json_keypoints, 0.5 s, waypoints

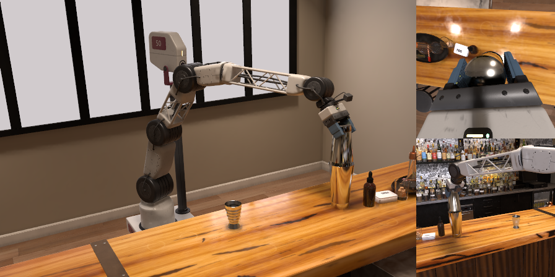R 968 434 295, 59 15 -79, 25 -97 0, 67. Camera 2120 -664 719, -87 41 -27, 44 90 -5
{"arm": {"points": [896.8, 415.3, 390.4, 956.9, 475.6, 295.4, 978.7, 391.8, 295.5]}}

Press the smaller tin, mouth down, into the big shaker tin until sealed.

{"arm": {"points": [897.6, 414.6, 351.9, 959.1, 470.3, 256.9, 978.4, 395.7, 257.0]}}
